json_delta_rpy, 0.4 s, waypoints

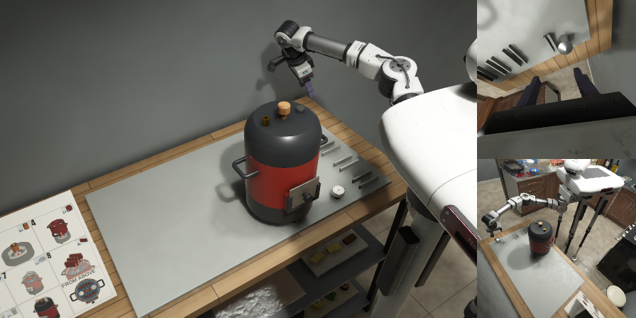R 884 11 182, -2 -36 -93, 100 -1 -2, 65. Base. Camera -205 546 956, 71 -18 -68, -28 -96 -3

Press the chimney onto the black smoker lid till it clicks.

{"arm": {"position": {"x": 31.4, "y": -19.7, "z": -72.2}, "rotation": {"roll": -4.2, "pitch": -0.4, "yaw": 0.4}}, "base": {"forward": -0.2, "left": 0.0, "turn_left": 0.0}}
